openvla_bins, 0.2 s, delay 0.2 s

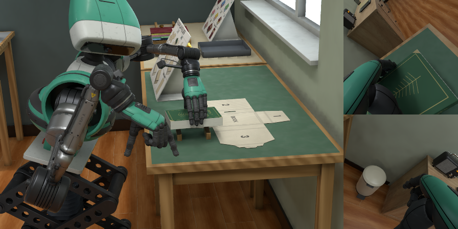R -48 90 1385, 4 94 34, 100 -1 -8, 72, tips 15 -12 123, 15 105 124, 6 44 75, -9 40 67, -21 39 59. L 64 6 1987, 2 94 34, -13 -34 93, 96, tips 18 17 121, 21 -115 120, 4 -112 123, -13 -112 119, -28 -102 104. Base. Camera 760, -4 -94 -34

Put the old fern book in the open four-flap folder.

128 128 128 128 128 128 191 128 128 128 128 128 128 128 128 128 128 128 128 128 128 128 155 121 151 128 130 128 255 128 128 128 128 128 128 128 128 128 128 128 128 128 128 128 128 128 128
